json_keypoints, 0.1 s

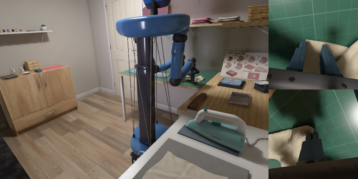R 388 -236 842, 29 0 -96, -89 38 -27, 2. L 460 -82 835, 9 -3 -100, 95 -29 9, 32. Base. Camera -1204 -821 1380, 70 62 -36, 65 -76 -6
{"right": {"points": [353.0, -235.9, 956.5, 397.4, -239.8, 844.5, 378.0, -231.4, 838.7]}, "left": {"points": [449.9, -78.9, 954.8, 485.1, -89.4, 837.7, 435.6, -74.5, 833.0]}, "base": [0.0, 0.0, 0.000]}

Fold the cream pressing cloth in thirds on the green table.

{"right": {"points": [353.0, -235.9, 956.5, 397.7, -240.0, 844.6, 377.6, -231.4, 838.6]}, "left": {"points": [448.1, -83.8, 944.1, 479.3, -92.4, 825.7, 429.5, -77.9, 822.9]}, "base": [0.2, 0.1, 0.000]}
